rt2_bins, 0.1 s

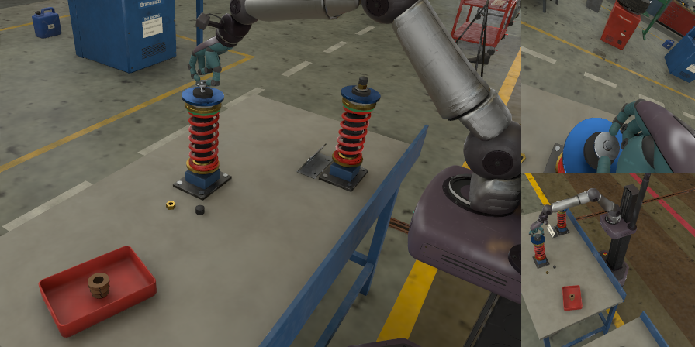R 753 9 1046, -4 17 -98, 97 -22 -8, 19, tips 17 23 107, 17 69 108, 7 45 62, -10 42 56, -22 42 51. Base. Camera 65 869 1502, 42 -72 -55, -84 -54 7

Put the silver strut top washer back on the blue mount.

0 128 128 126 128 128 128 247 128 128 128 128 128 128 128 128 128 128 128 128 128 128 128 128 128 128
